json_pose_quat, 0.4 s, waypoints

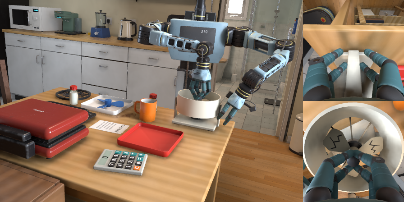R 455 46 133, 0 0 -100, -56 -83 0, 0, tips 19 -5 129, 19 5 130, -19 6 130, -19 -8 130. L 480 168 51, -9 -43 -90, 98 -21 0, 45, tips 19 31 131, 19 -30 131, -19 -21 131, -19 21 131. Base. Camera 1735 33 498, -94 -15 -30, -18 98 6
{"right": {"position": [0.455, 0.046, 0.133], "rotation": [0.002, 0.956, -0.293, -0.002], "gripper": 0.000, "thumb": [0.019, -0.005, 0.129], "index": [0.019, 0.005, 0.130], "middle": [-0.019, 0.006, 0.130], "ring": [-0.019, -0.008, 0.130]}, "left": {"position": [0.480, 0.168, 0.051], "rotation": [0.141, 0.759, 0.611, -0.175], "gripper": 0.045, "thumb": [0.019, 0.031, 0.131], "index": [0.019, -0.030, 0.131], "middle": [-0.019, -0.021, 0.131], "ring": [-0.019, 0.021, 0.131]}, "base": [0.000, 0.000, 0.000]}

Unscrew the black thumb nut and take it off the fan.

{"right": {"position": [0.456, 0.047, 0.136], "rotation": [-0.002, 0.953, -0.303, -0.002], "gripper": 0.006, "thumb": [0.018, -0.015, 0.131], "index": [0.019, 0.014, 0.131], "middle": [-0.019, 0.014, 0.131], "ring": [-0.019, -0.015, 0.131]}, "left": {"position": [0.480, 0.169, 0.050], "rotation": [0.140, 0.760, 0.610, -0.175], "index": [0.019, -0.031, 0.131], "middle": [-0.019, 0.000, 0.123], "ring": [-0.019, 0.001, 0.123]}}
